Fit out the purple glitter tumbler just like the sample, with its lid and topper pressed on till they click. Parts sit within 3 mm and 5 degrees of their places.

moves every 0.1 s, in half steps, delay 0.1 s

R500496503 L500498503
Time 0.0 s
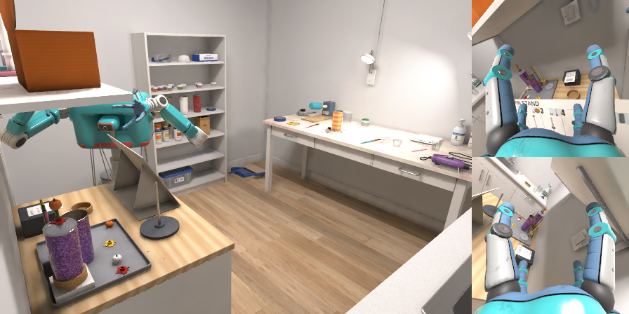C519 R295552584555506416416504446126t500427623i572500623m500572623r428500623e224607621 L377573596449508414418465545126t500573623i573500623m500427623r427500623e447619668

B499500502
B498500508
L499496502 B495500516
B493500525
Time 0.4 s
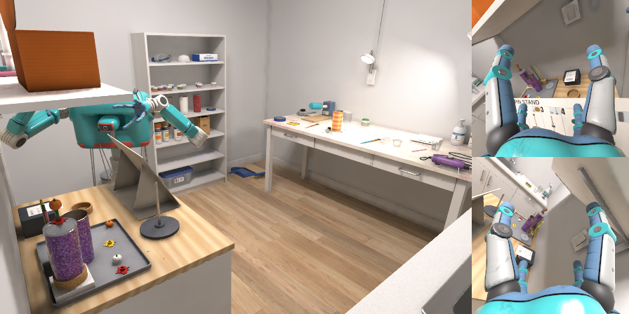C519 R295552584555507417417504445126t500427623i572500623m500572623r428500623e225607620 L377573597450508414418465545126t500573623i573500623m500427623r427500623e447619670

R501496506 L501496506 B490501533
B488502540
L502498501 B486503549
L500496503 B484504557
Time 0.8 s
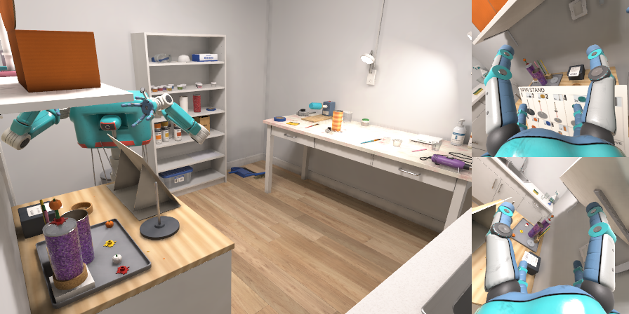C519 R306552588563506423422504437126t500427623i572500623m500572623r428500623e231607617 L386573608458508409414465537126t500573623i573500623m500427623r427500623e448619684

R502498501 B482505567
L500498503 B480506577
R503498500 L503498503 B478507587
B477508596
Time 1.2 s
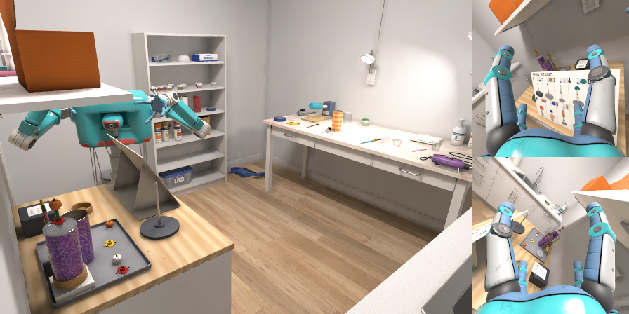C519 R321552595573506432432504427126t500427623i572500623m500572623r428500623e242607613 L398573626472508404409465524126t500573623i573500623m500427623r427500623e448619710

B476509603
L500498500500498500500 B474511607
R502498501500498500500 B472513609
B472515609
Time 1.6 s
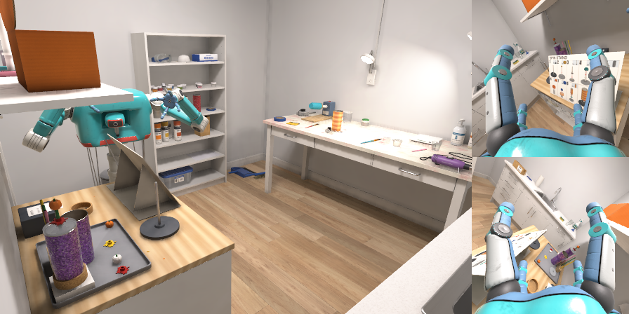C519 R341552605585506448448504415126t500427623i572500623m500572623r428500623e261607607 L410573651492508401406465505126t500573623i573500623m500427623r427500623e442619746

L502498501 B472518609
B472520611
B473522610
B475525606
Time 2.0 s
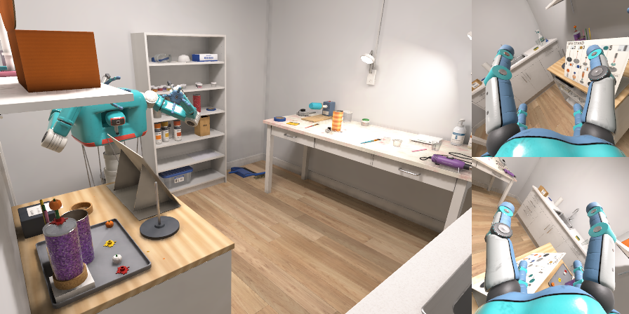C519 R362552624595506471471504404126t500427623i572500623m500572623r428500623e284608606 L417573685516508402408465482126t500573623i573500623m500427623r427500623e425619785

B476527605
B478529603
B482531596
B484532593
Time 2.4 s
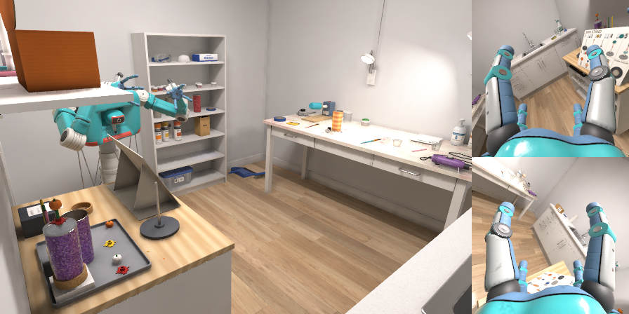C519 R377552647600506495495504400126t500427623i572500623m500572623r428500623e304607611 L416573721540508409415465460126t500573623i573500623m500427623r427500623e401619817

B486533590
B488535582
L500498497 B490537574
B492538568
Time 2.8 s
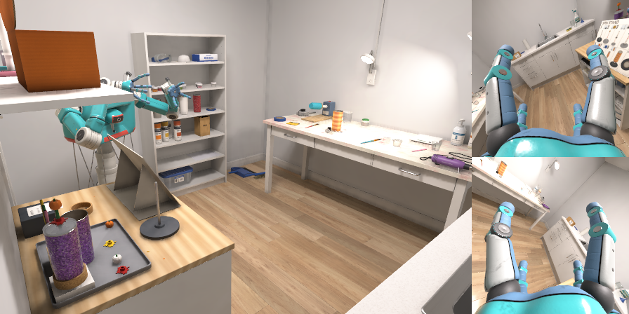C519 R385552663599506511510504401126t500427623i572500623m500572623r428500623e320607617 L412573741553508416422465448126t500573623i573500623m500427623r427500623e380619837

R498498499 B494539562
B496540552
R500498500500502500500 L501498498500502500500 B497542537
B500543521
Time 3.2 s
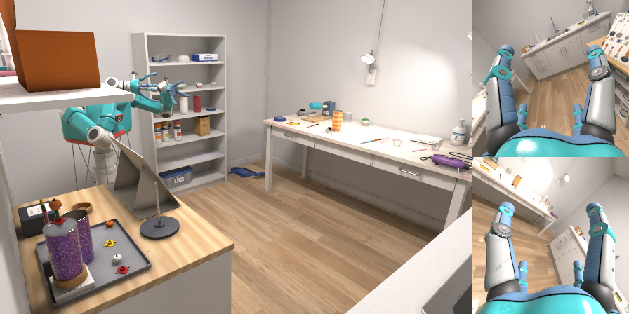C519 R391552677597506524524504403126t500427623i572500623m500572623r428500623e332608622 L408573758564508424430465437126t500573623i573500623m500427623r427500623e364619847

R497496497
hold
R501500496
L495496496
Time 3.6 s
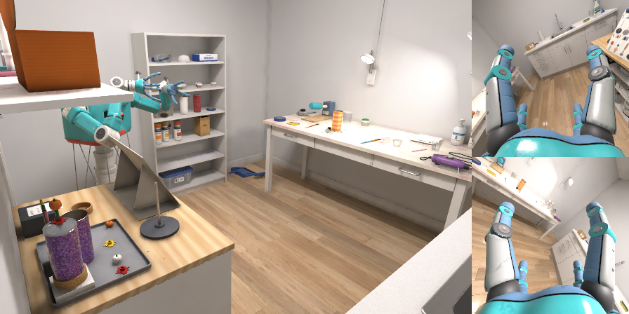C519 R395552682596507527527504404126t500427623i572500623m500572623r428500623e339607624 L408573763567508426432465435126t500573623i573500623m500427623r427500623e359619851

L494496501
hold
hold
hold
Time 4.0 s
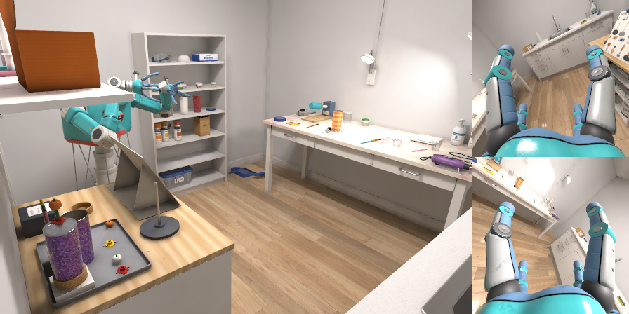C519 R393553679597506525525504403126t500427623i572500623m500572623r428500623e336607623 L408573760565508425431465436126t500573623i573500623m500427623r427500623e361619850

hold
B500500500
R498492499e504502508 L498492499
R499480502e508500522 L499480502e497480503
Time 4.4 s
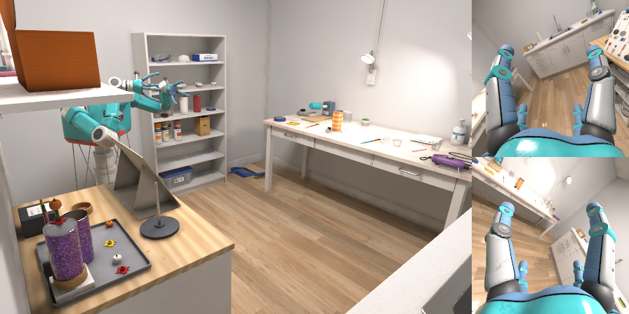C519 R393552680596506526526504404126t500427623i572500623m500572623r428500623e337607624 L408573761566508425432465436126t500573623i573500623m500427623r427500623e360619850

R496464499e509490530 L497466500e496464505
R496452499e511480534 L498452499e497452503
R497446500e511470534 L497444497e502446501
R497446500e507466529 L498446499e499448502
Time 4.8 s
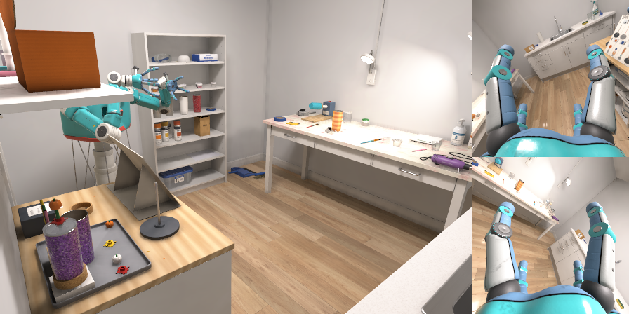C519 R393544680596506526526504404126t500427623i572500623m500572623r428500623e339605630 L408564761566508425432465436126t500573623i573500623m500427623r427500623e360612851

R497452500e504470524 L497454500e496454502
R498454499e502470522 L497454500e496456502
R500454500e502468522 L500452500e497454503
R499456502e501470521 L500456500e496456502
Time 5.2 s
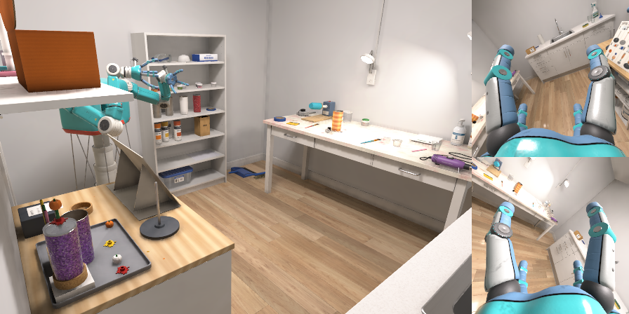C519 R393534679596507526526504403126t500427623i572500623m500572623r428500623e341597636 L408554761566508425431465436126t500573623i573500623m500427623r427500623e360601851

R497456500e503472525 L497456500e495458503
R497458500e502476530 L496460502e493460505
R499470502e497484529 L499472502e491470505
R500486503e500498526 L499488502
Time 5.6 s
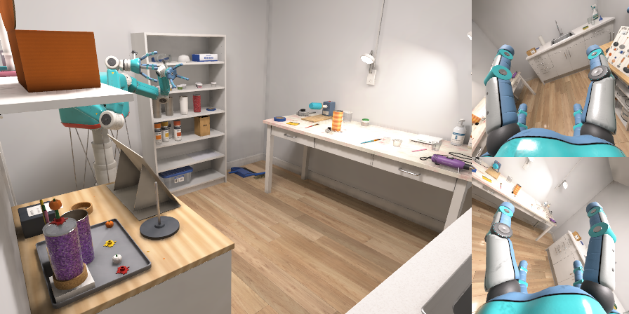C519 R393526679596507526526504403126t500427623i572500623m500572623r428500623e341590641 L408546761566508425431465436126t500573623i573500623m500427623r427500623e359591851

Re502506517
hold
hold
hold
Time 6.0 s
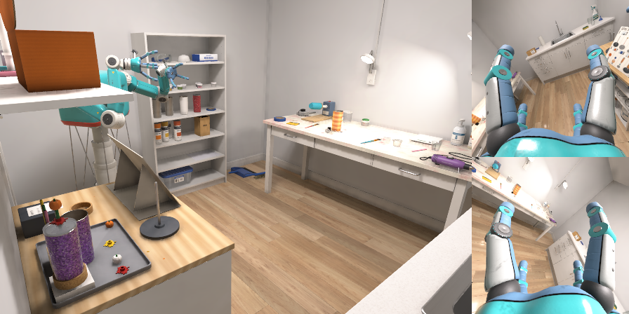C519 R393525680596507526526504403126t500427623i572500623m500572623r428500623e341590645 L408545761566508425431465436126t500573623i573500623m500427623r427500623e358589852

hold
B503500500
B509500500
B515500500
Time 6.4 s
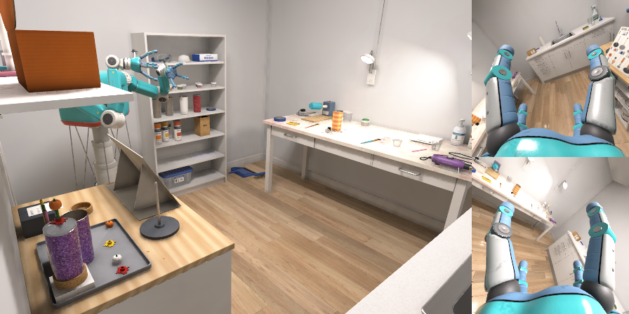C519 R394524679596506526526504403126t500427623i572500623m500572623r428500623e342590645 L408545761566507425431465436126t500573623i573500623m500427623r427500623e359589852

L503498500 B521500499
B528500497
B535500495
B540500494
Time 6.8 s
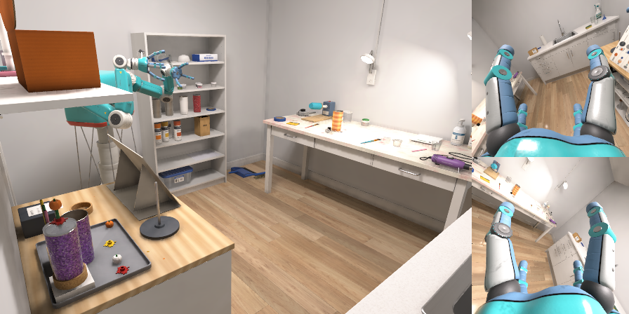C519 R405524679596507527527504404126t500427623i572500623m500572623r428500623e352590643 L418545760567507426432465435126t500573623i573500623m500427623r427500623e366589851

B546500494
B551499493
B555499493
B560499493
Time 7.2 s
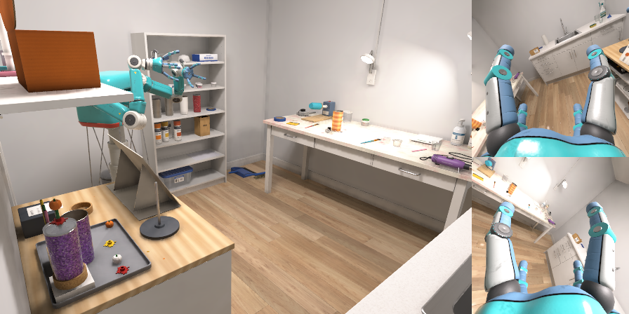C519 R426524675596507527527504404126t500427623i572500623m500572623r428500623e371590640 L439545756567508426432465435126t500573623i573500623m500427623r427500623e386589847

B564498493
B567498493
B568498494
B570497495
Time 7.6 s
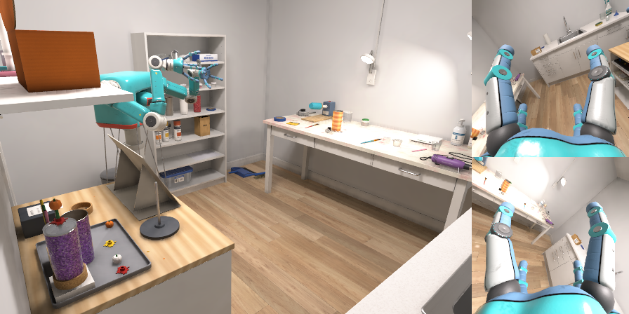C519 R450525670596507526526504404126t500427623i572500623m500572623r428500623e398590635 L464545751566508426432465436126t500573623i573500623m500427623r427500623e414589842

B571497497
B572497500
B573497502
B572498504
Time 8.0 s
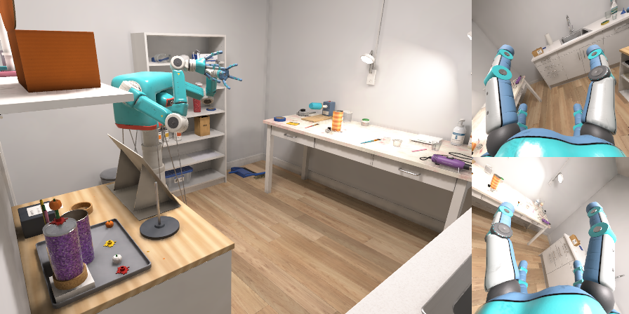C519 R484524661597507525524504403126t500427623i572500623m500572623r428500623e427590628 L499545742565508424431465437126t500573623i573500623m500427623r427500623e446589835

B570498506
B568498506
B565498506
B562499506
